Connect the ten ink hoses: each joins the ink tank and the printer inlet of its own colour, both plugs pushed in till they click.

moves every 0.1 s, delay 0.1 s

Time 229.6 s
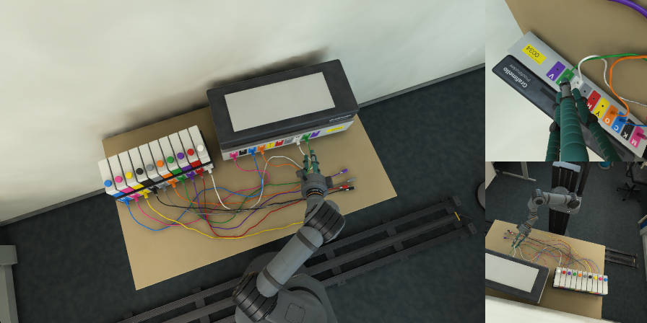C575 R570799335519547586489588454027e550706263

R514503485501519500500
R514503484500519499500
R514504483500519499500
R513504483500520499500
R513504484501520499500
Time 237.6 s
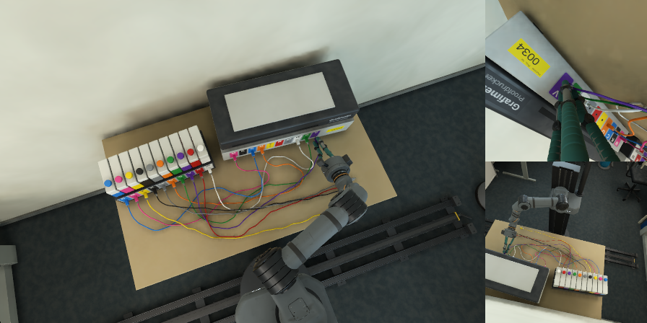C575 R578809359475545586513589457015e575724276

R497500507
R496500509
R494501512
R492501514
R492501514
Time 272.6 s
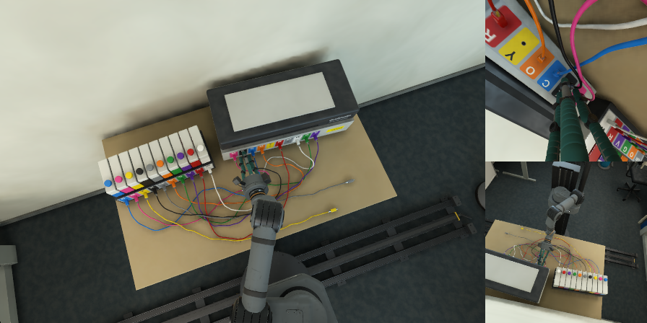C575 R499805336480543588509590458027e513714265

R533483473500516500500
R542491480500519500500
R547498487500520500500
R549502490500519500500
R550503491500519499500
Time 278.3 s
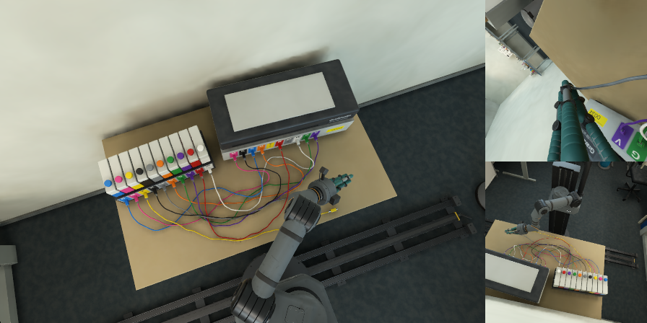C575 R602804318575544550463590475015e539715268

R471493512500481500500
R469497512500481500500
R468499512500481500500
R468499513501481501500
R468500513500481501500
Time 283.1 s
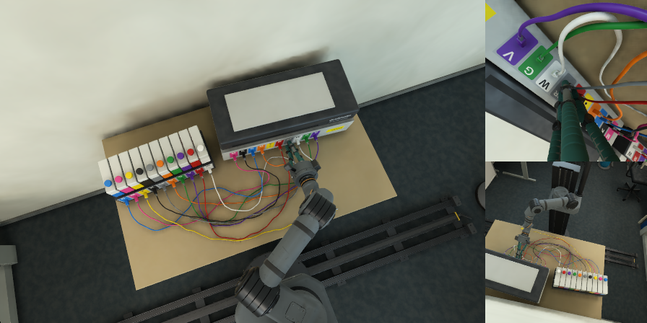C575 R547809354477544587511590457015e551721272

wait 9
R500500500500500500500
hold
hold
hold
R500500499500500500512
hold
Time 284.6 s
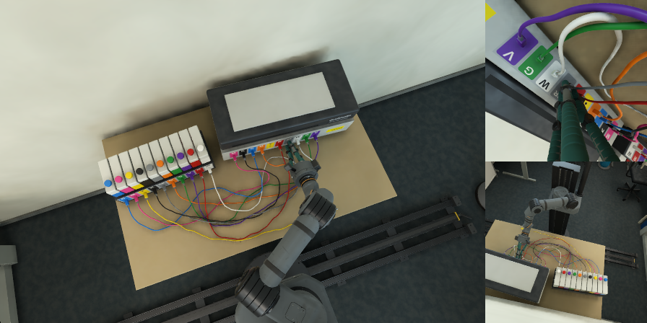C575 R547809354477544587511590457016e551721272

hold
hold
R500499500
R503492491500503500500
R507483479500507500500
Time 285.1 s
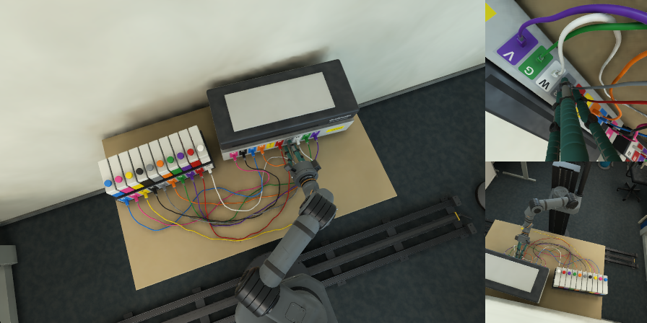C575 R548808353478545587511590457027e551719271

R511479467500512500500
R513481461501516500500
R512488462501518500500
R512496465500518500500
R512502467500518500500
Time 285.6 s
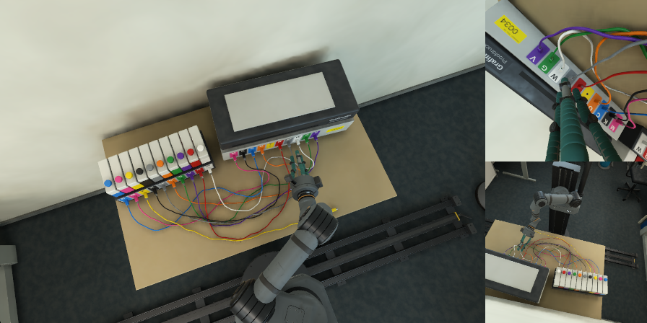C575 R554799332504544590498590456027e546708259

R513504468500519500500
R512505469500519500500e486504498
R512505468500520500500e482505501
R512505468500520500500e479506501
R512505467500519500500
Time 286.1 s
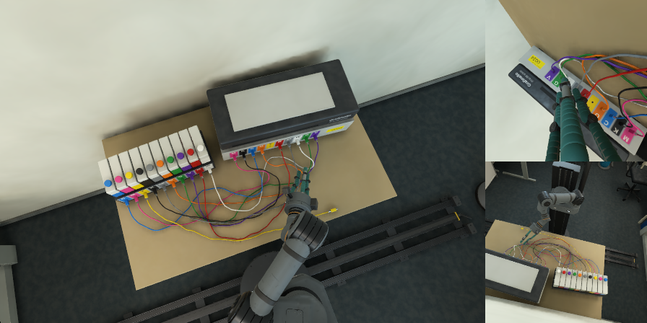C575 R561801315535544583482590459027e538710257

R512505467500519499500
R512504467500520499500
R511505467500520500500
R510505467500520500500
R511505468500520499500
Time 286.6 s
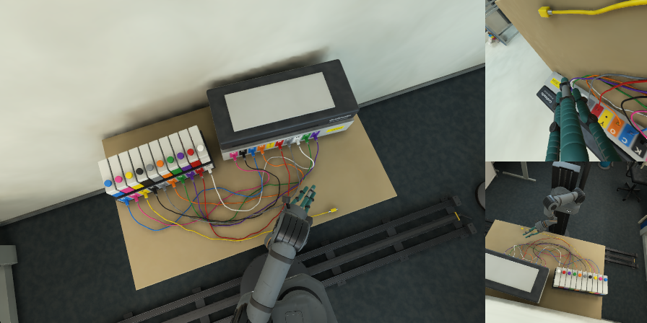C575 R567804298559544568470590467027e526713257

R511505468500520499500
R511507471500519500500
R512509475500518500500
R513513480499518499500
R512516486499517499500
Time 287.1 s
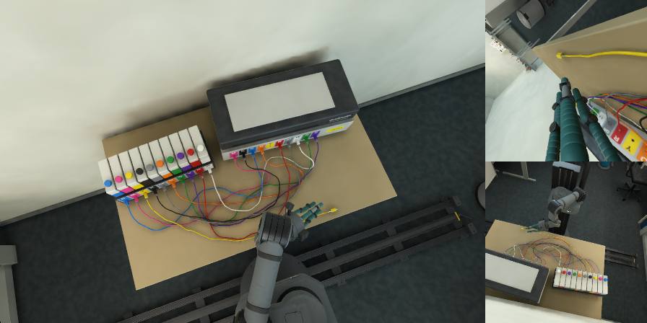C575 R574808282580544541461590480027e517717260

R511517493500515500500
R509517498500512501500
R506511500500507501500
R502504501500502500500
hold
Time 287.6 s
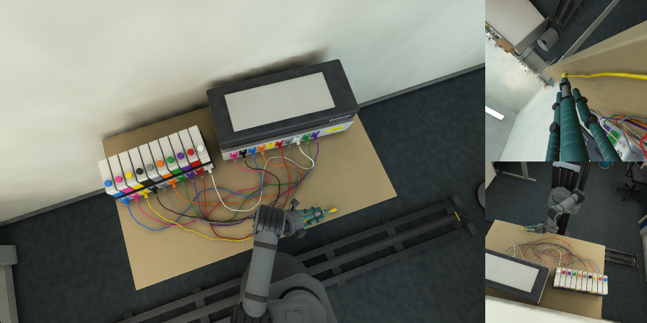C575 R578815280586544526458590488027e515723265

hold
R509500501
R518501502
R522502503
R521503504500499500500
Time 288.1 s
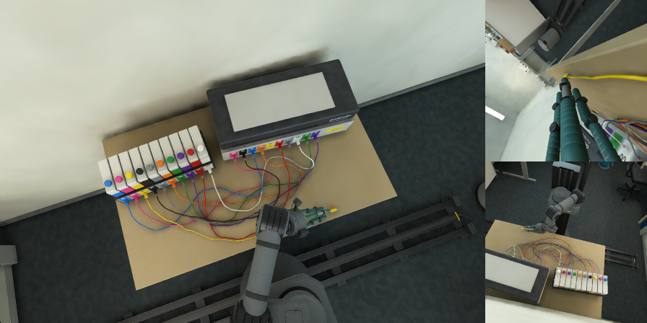C575 R584815281586544526458590487027e522724265

R519505504
R515507504
R509510502
R504511501
R501508501
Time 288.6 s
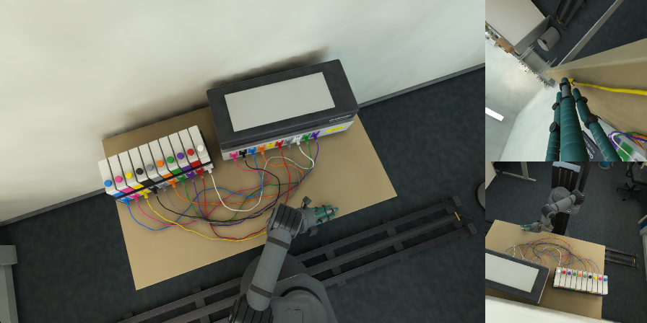C575 R591819283586544526458590487027e529728265

R500505501500500500473
R500503500
R500503499
R501502498500500501500
hold
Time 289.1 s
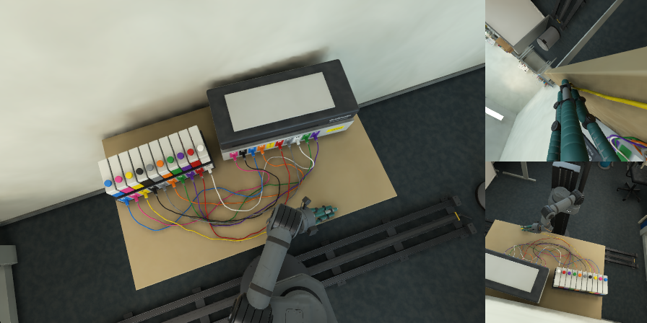C575 R591821283586544527458590487016e529730265

R500500499
hold
hold
hold
hold
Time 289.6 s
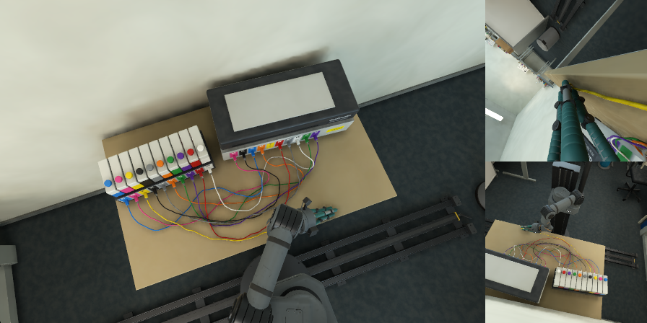C575 R591821282586544527458590487015e529729265

hold
R499500500
hold
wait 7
R497485500500496500500
R493470501500492500500
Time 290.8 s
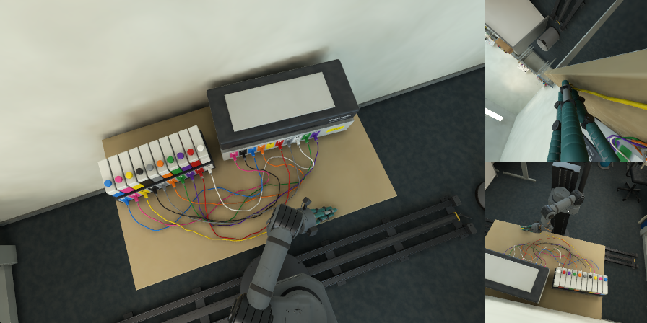C575 R590817283584544530458590485015e529727264

R487463505500487500500
R481465511500484499500
R477474518500482499500
R474485523500481499500
R471493526500481500500
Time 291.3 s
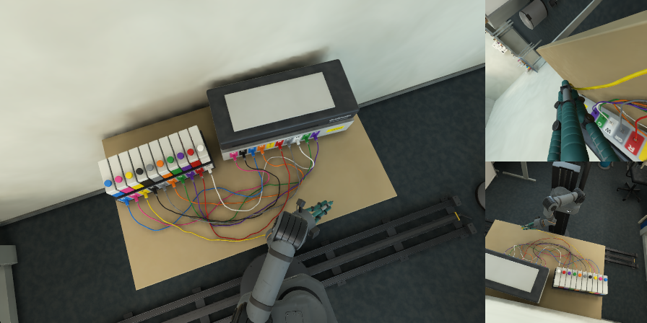C575 R578803291571544555466590473015e529712257

R470497528501482500500
R469499529500481500500
R469499528500481500500
R469499527500481501500
R469499528500480501500
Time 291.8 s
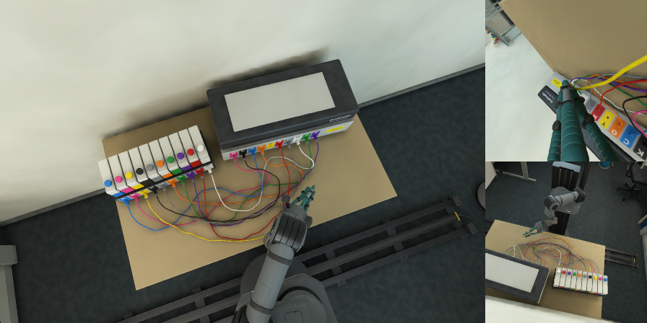C575 R561802306548544576477590463015e528711256

R469499528500480500500
R469499527501481500500e509499505
R469499527500481501500e511499507
R469499527500480501500
R470499527500481500500
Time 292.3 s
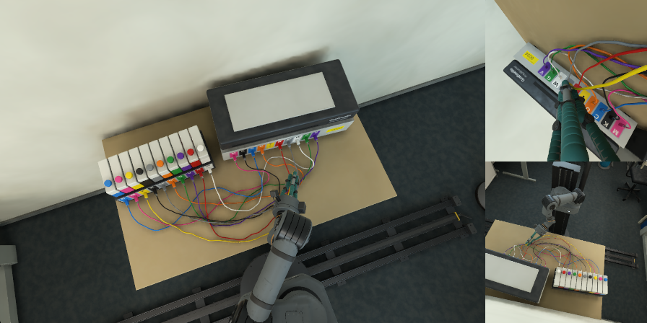C575 R545802320521544587490590457015e532710259

R472500526500481500500
R476503526500482500500
R479505525500483500500
R483508524500484501500
R487510523499485501500
